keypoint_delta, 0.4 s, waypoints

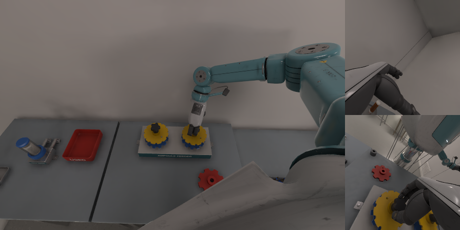R 98 557 380, 5 99 11, -40 12 -91, 33, tips 15 20 124, 22 68 125, 4 69 125. L -492 406 50, -12 -13 98, 94 29 15, 96, tips 15 12 123, 21 -106 124, 4 -106 125. Base. Head -28 51. Camera 1548, 0 78 63, 100 0 0

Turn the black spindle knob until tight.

R491500510531502444501498519t504530491i499480494m500489496 L500500500 B500500500
